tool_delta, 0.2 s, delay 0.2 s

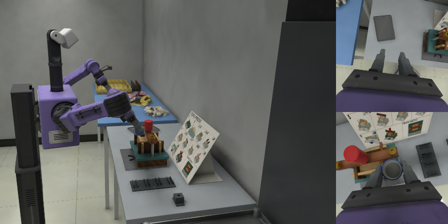R -131 524 1517, 59 80 12, 20 0 -98, 53. L -365 441 1995, 56 82 13, 23 0 -97, 38. Base. Camera 1526, 1 27 96, 100 -3 0

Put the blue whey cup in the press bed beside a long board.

R414425506503499496496 L500500500500500500500 B500500500
